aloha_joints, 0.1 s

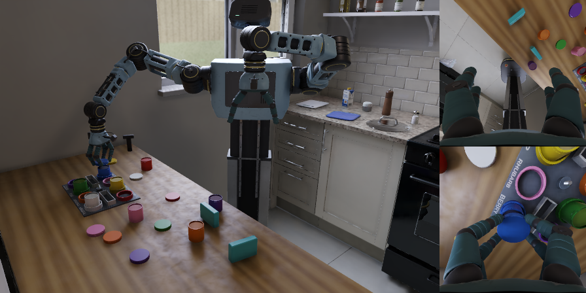R joints 46 121 -90 100 109 -49 -12, 185 -622 86, 0 0 -100, 96 -28 0, 32, tips 20 -22 129, 19 26 130, -19 30 131, -19 -27 131. L joints 118 13 -96 73 -64 98 -30, 485 19 379, 0 0 -100, 0 -100 0, 112, tips 19 66 131, 19 -66 131, -19 -66 131, -19 66 131. Torso joints 812. Base. Camera 1446 32 648, -93 -11 -35, -11 99 0
[2.059, 0.220, -1.681, 1.270, -1.115, 1.712, -0.515, 1.00, 0.019, 0.066, 0.131, 0.019, -0.066, 0.131, -0.019, -0.066, 0.131, -0.019, 0.066, 0.131, 0.798, 2.105, -1.575, 1.744, 1.901, -0.853, -0.202, 0.28, 0.020, -0.022, 0.129, 0.019, 0.026, 0.130, -0.019, 0.030, 0.131, -0.019, -0.027, 0.131, 0.812, 0.000, 0.000, 0.000]

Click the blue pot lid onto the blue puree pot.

[2.059, 0.221, -1.681, 1.270, -1.115, 1.711, -0.515, 1.00, 0.019, 0.066, 0.131, 0.019, -0.066, 0.131, -0.019, -0.066, 0.131, -0.019, 0.066, 0.131, 0.778, 2.111, -1.572, 1.781, 1.858, -0.821, -0.150, 0.15, 0.019, 0.006, 0.116, 0.019, -0.021, 0.102, -0.019, -0.020, 0.101, -0.019, 0.021, 0.101, 0.812, 0.000, 0.000, 0.000]
